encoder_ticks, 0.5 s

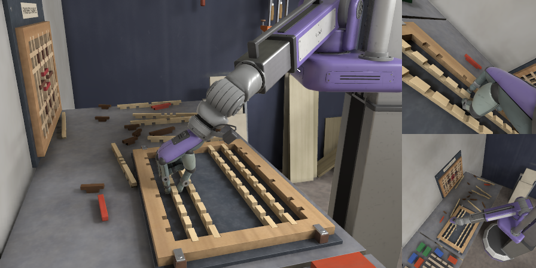R joints -54 73 115 -34 -46 54, 493 503 824, 5 -4 -100, 95 31 3, 0, tips 15 36 121, 16 62 122, 7 33 70, -7 29 64, -18 30 57. Torso joints 700. Base. Camera 399 1187 1202, 5 -94 -34, -100 -5 0
1431,2875,115,1661,1521,2657,0,15,36,121,16,62,122,7,33,70,-7,29,64,-18,30,57,700,0,0,2048

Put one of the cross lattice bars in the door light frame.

1433,2895,109,1673,1505,2640,2,15,31,121,15,64,123,7,34,78,-8,30,71,-17,31,63,700,0,0,2048
